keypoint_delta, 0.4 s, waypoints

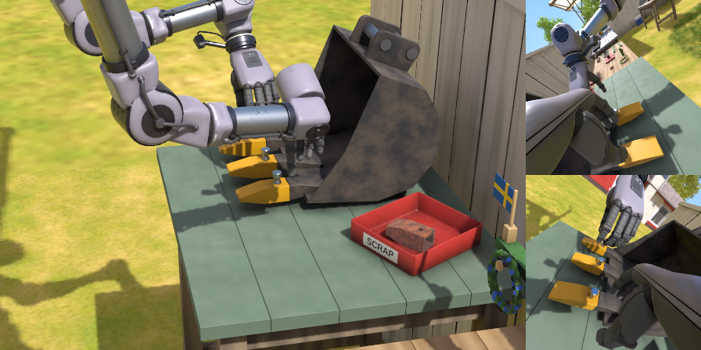R 59 761 1557, 0 100 -1, 11 1 99, 61, tips 15 9 124, 24 84 126, 5 84 126, -14 84 122, -36 85 110. L -33 724 1702, 2 100 -3, -40 3 91, 41, tips 15 -19 124, 23 -75 125, 5 -74 125, -13 -75 122, -34 -75 110. Base. Camera 879, 0 45 89, 100 0 0

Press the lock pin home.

R500500500500500501500500501t499499500i500500500m500500500r500500500l500500500 L486485504497499504501499496t500500500i500500500m500500500r500500500l500500500 B500500500
